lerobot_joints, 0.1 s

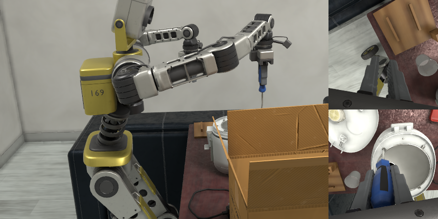R joints 103 1 -86 56 -80 99 -126, 516 20 324, 0 3 -100, 2 -100 -4, 24. L joints 96 96 -87 127 96 -98 74, 291 391 243, -1 0 -100, 69 -73 0, 15. Torso joints 396. Base. Camera 128 -1618 817, 1 94 -33, 100 -4 -7
{"right_j1.pos": 103.0, "right_j2.pos": 1.2, "right_j3.pos": -86.5, "right_j4.pos": 55.6, "right_j5.pos": -80.0, "right_j6.pos": 98.9, "right_j7.pos": -125.5, "right_grip.pos": 22, "left_j1.pos": 96.4, "left_j2.pos": 96.2, "left_j3.pos": -86.7, "left_j4.pos": 126.8, "left_j5.pos": 95.6, "left_j6.pos": -98.4, "left_j7.pos": 74.5, "left_grip.pos": 13, "t1.pos": 395.7, "forward.pos": 0.0, "left.pos": 0.0, "turn_left.pos": 0.0}

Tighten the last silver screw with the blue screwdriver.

{"right_j1.pos": 102.6, "right_j2.pos": 0.7, "right_j3.pos": -85.8, "right_j4.pos": 55.2, "right_j5.pos": -81.0, "right_j6.pos": 99.5, "right_j7.pos": -145.9, "right_grip.pos": 0, "left_j1.pos": 96.3, "left_j2.pos": 96.3, "left_j3.pos": -86.7, "left_j4.pos": 126.8, "left_j5.pos": 95.5, "left_j6.pos": -98.4, "left_j7.pos": 74.4, "left_grip.pos": 13, "t1.pos": 395.6, "forward.pos": 0.0, "left.pos": 0.0, "turn_left.pos": 0.0}
